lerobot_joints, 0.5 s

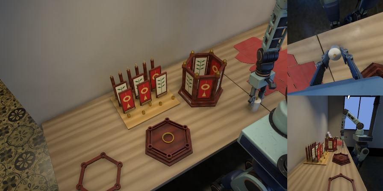R joints 28 43 -4 133 -3 11 -26, 271 -174 61, -13 1 -99, 5 100 0, 42. Torso joints 432. Base. Camera -133 605 984, 61 -25 -75, -48 -87 -10
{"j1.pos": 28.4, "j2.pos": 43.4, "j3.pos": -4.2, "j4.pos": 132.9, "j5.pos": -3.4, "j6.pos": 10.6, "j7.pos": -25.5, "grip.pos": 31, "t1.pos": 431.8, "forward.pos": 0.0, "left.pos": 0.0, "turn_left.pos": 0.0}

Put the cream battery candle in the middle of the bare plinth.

{"j1.pos": 26.7, "j2.pos": 38.9, "j3.pos": -4.3, "j4.pos": 134.0, "j5.pos": -2.9, "j6.pos": 14.1, "j7.pos": -24.6, "grip.pos": 27, "t1.pos": 431.8, "forward.pos": -0.1, "left.pos": 0.2, "turn_left.pos": 0.0}
